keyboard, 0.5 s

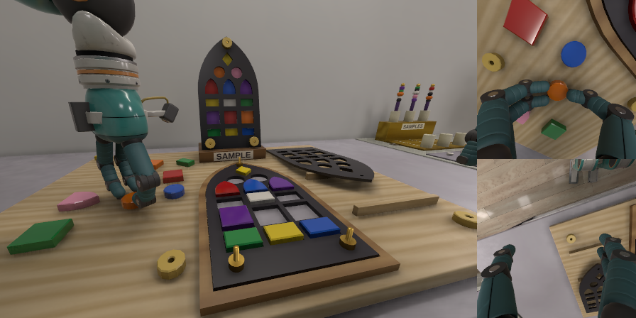R 314 51 165, 0 100 0, -100 0 6, 126, tips 0 -75 146, 12 74 147, -12 74 147. L -149 135 229, -1 100 0, 76 0 -64, 23, tips 0 23 129, 12 -17 130, -12 -17 130. Base. Camera 982, 0 31 95, 100 0 0

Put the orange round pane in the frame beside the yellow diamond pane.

L> d37 r36 w17 q10 x15 thumb 0 -2 1 index 0 2 1 middle 0 2 0
